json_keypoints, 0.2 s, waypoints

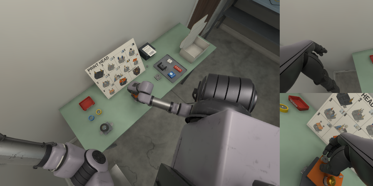R 365 -344 930, -2 0 -100, 98 -21 -1, 27, tips 14 25 124, 22 67 125, 5 68 125, -11 41 63, -27 39 56. L 606 140 1349, 0 0 -100, -100 0 0, 96, tips 15 12 123, 26 -105 124, 5 -106 125, -16 -106 122, -40 -102 103. Base. Head -66 68. Camera 183 -52 1764, 15 -34 -93, -92 -40 0
{"right": {"points": [367.4, -343.5, 1050.2, 342.3, -339.1, 930.6, 388.7, -348.9, 929.9], "thumb": [14.4, 25.2, 124.1], "index": [22.3, 67.4, 124.9], "middle": [5.0, 67.9, 125.1], "ring": [-11.4, 40.8, 62.8], "little": [-27.3, 38.6, 56.5]}, "left": {"points": [606.3, 140.5, 1469.0, 548.3, 140.5, 1349.1, 664.3, 140.4, 1349.0], "thumb": [15.0, 12.0, 123.1], "index": [25.9, -105.4, 124.4], "middle": [5.0, -106.2, 125.3], "ring": [-16.1, -106.4, 121.7], "little": [-39.7, -102.0, 103.2]}, "base": [0.0, 0.0, 0.000], "head": [-1.158, 1.185]}

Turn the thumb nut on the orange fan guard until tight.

{"right": {"points": [366.4, -343.2, 1051.8, 341.6, -342.5, 932.0, 389.5, -344.4, 931.7], "thumb": [14.1, 25.1, 124.1], "index": [22.7, 67.5, 124.9], "middle": [5.0, 68.0, 125.1], "ring": [-11.5, 40.2, 65.8], "little": [-27.4, 38.0, 58.9]}, "left": {"points": [606.4, 140.4, 1469.1, 548.5, 140.3, 1349.1, 664.5, 140.3, 1349.2]}, "base": [0.0, -0.1, 0.000]}
